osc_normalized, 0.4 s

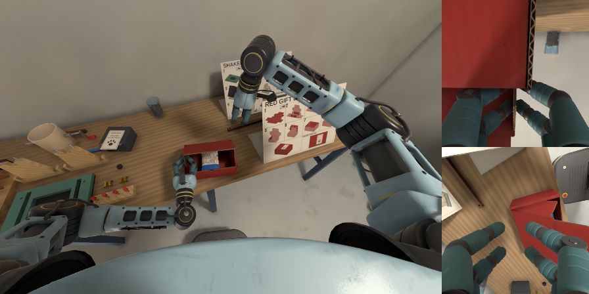R 507 -104 264, 10 10 -99, -97 23 -8, 24, tips 19 -20 131, 19 20 131, -19 20 131, -19 -20 131. L 430 113 119, 100 4 -5, -4 100 1, 0, tips 18 6 130, 19 -7 130, -19 -7 130, -19 5 131. Base. Head -5 56. Camera 124 -6 651, 55 -5 -83, -9 -100 0

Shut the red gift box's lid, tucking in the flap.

[-0.055, 0.488, -0.024, -0.107, 0.091, 0.238, 0.57, 0.000, 0.000, 0.000, 0.000, 0.000, 0.000, 0.000, 0.000, 0.000, 0.000, 0.000, 0.000, 0.000, 0.003, 0.000, 0.000, 0.000, 0.000, 1.00, 0.000, 0.000, 0.000, 0.000, 0.000, 0.000, 0.000, 0.000, 0.000, 0.000, 0.000, 0.000, 0.000, 0.000, 0.000, 0.000, 0.000]
